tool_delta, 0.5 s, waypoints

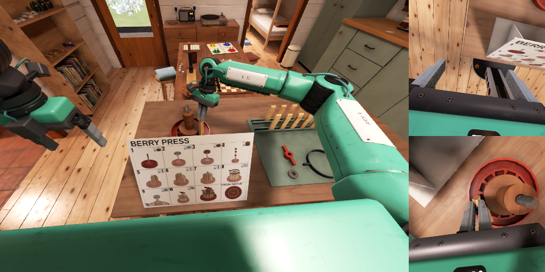R -15 437 447, -19 94 -29, -84 0 55, 7. L -319 281 195, 1 100 0, 100 -1 9, 110. Base. Camera 617, 0 79 61, 100 0 0

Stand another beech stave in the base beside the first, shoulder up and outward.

R498508511500500500493 L500500500500500500500 B500500500
